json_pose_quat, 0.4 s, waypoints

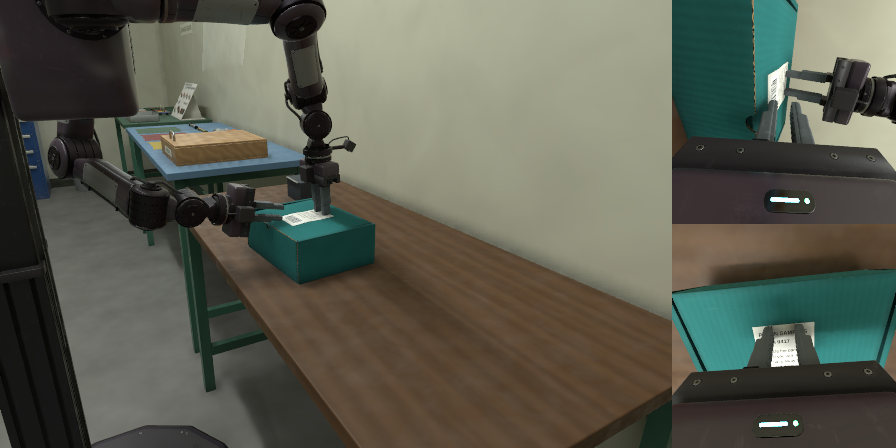R 530 5 112, 7 0 -100, 7 -100 0, 25. L 408 -2 124, 97 7 -22, 21 2 98, 15. Base. Camera 32 -950 446, 46 82 -33, 87 -49 0
{"right": {"position": [0.530, 0.005, 0.112], "rotation": [0.000, 0.999, 0.035, 0.034], "gripper": 0.025}, "left": {"position": [0.408, -0.002, 0.124], "rotation": [0.426, 0.530, 0.572, 0.459], "gripper": 0.015}, "base": [0.000, 0.000, 0.000]}

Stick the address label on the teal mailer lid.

{"right": {"position": [0.530, 0.005, 0.111], "rotation": [0.001, 0.999, 0.035, 0.034]}, "left": {"position": [0.400, 0.017, 0.132], "rotation": [0.432, 0.544, 0.563, 0.447], "gripper": 0.023}}
